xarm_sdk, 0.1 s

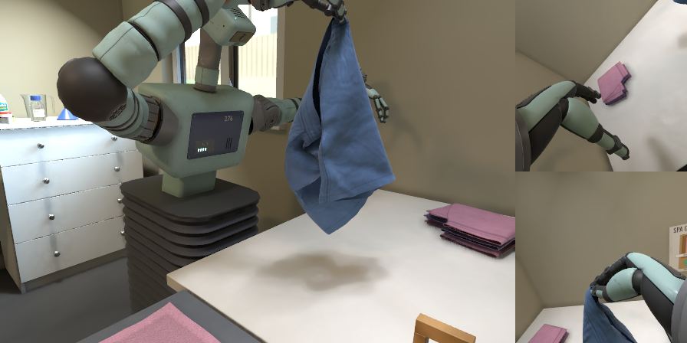R 546 -71 495, 34 82 -47, 94 -29 17, 0, tips 14 34 105, 18 42 105, 3 40 107. L 390 403 284, 0 0 -100, -100 0 0, 81, tips 13 10 103, 18 -89 104, 3 -90 105. Base. Camera 863 -608 366, -66 71 -23, 73 68 1
right.set_servo_cartesian([545.9, -71.4, 494.9, 159.7, -60.1, 90.4])
right.set_gripper_position(0)
right.move_thumb(14.0, 34.5, 104.6)
right.move_index(17.8, 41.7, 105.2)
right.move_middle(3.2, 39.9, 106.8)
left.set_servo_cartesian([390.1, 403.4, 283.9, 179.9, -0.1, -90.1])
left.set_gripper_position(850)
left.move_thumb(12.7, 10.3, 103.3)
left.move_index(17.8, -89.0, 104.3)
left.move_middle(3.5, -89.5, 105.3)
base.move(0.0, 0.0, 0.0)

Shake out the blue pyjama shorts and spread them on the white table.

right.set_servo_cartesian([545.7, -71.5, 495.3, 159.8, -60.0, 90.3])
right.move_thumb(17.0, 64.4, 88.2)
right.move_index(15.5, 22.2, 94.5)
right.move_middle(4.6, 27.2, 99.1)
left.set_servo_cartesian([390.1, 403.3, 283.9, 179.8, -0.1, -90.1])
base.move(-0.2, -0.2, 0.0)
